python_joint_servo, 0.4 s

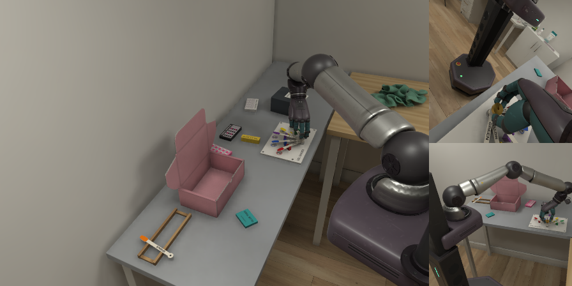R joints 23 80 -33 41 -145 -103 3, 506 -291 57, -4 -2 -100, -67 74 1, 18, tips 15 29 124, 24 63 125, 6 61 125, -10 43 56, -22 42 51. Torso joints 715. Base. Camera -85 689 840, 60 -53 -59, -69 -72 -5
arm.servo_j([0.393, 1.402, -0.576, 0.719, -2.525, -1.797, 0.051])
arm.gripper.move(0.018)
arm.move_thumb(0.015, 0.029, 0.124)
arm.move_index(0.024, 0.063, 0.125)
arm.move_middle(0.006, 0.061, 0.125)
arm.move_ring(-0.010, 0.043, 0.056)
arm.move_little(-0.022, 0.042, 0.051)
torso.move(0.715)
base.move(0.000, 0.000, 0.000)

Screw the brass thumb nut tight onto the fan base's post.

arm.servo_j([0.402, 1.413, -0.568, 0.711, -2.515, -1.793, 0.044])
arm.gripper.move(0.003)
arm.move_thumb(0.017, 0.045, 0.119)
arm.move_index(0.022, 0.052, 0.122)
arm.move_middle(0.006, 0.056, 0.123)
arm.move_little(-0.021, 0.041, 0.052)
